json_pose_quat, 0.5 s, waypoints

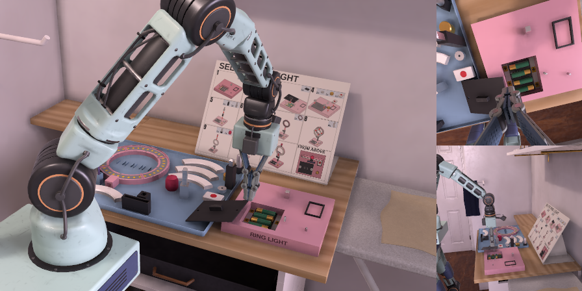R 450 -198 94, 0 1 -100, 6 -100 -1, 0. Base. Camera -559 -526 754, 82 34 -45, 41 -91 5
{"arm": {"position": [0.450, -0.198, 0.094], "rotation": [0.006, -1.000, -0.029, 0.001], "gripper": 0.000}, "base": [0.000, 0.000, 0.000]}

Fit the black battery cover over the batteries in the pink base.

{"arm": {"position": [0.449, -0.189, 0.104], "rotation": [-0.011, -1.000, -0.027, 0.001], "gripper": 0.040}}
